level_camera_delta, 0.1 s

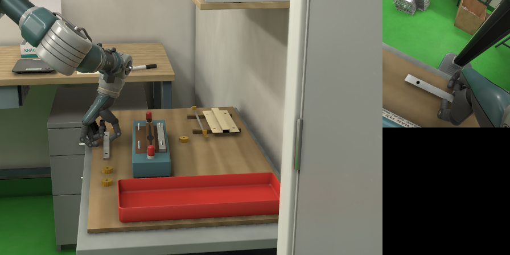R -230 607 1627, 35 92 -18, -93 34 -9, 16, tips 17 26 106, 17 70 107, 6 44 73, -10 41 62, -21 39 57. Base. Camera 623, 0 32 95, 100 0 0

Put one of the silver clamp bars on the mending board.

R500502500500500499502t500500501i498504502m500500501r500499503l500500502 B500500500
